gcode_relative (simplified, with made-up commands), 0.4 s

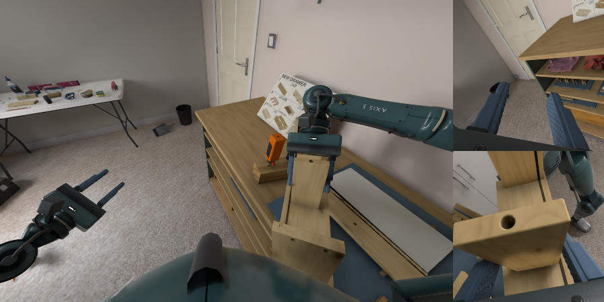R 318 -222 243, -71 22 -67, 47 86 -22, 66. L 412 296 194, 92 -37 -13, -36 -66 -66, 45. Base. Head -5 42. Camera 113 -8 551, 74 -6 -67, -9 -100 0

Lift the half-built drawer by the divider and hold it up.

T1 G91 G1 X35.8 Y22.8 Z10.7 A-3.9 B2.1 C-15.5 S56.7
